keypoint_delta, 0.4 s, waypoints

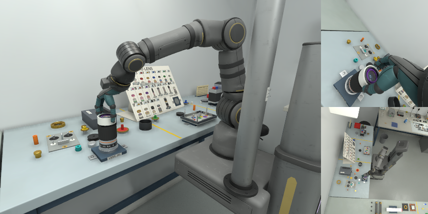R -171 186 532, -2 100 -1, -77 0 64, 51, tips 13 8 105, 21 71 105, 6 71 105. Base. Camera 314, 0 27 96, 100 -2 0

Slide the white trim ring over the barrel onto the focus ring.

R501506500489501510512501491t500512499i499493500m500495499 B500500500
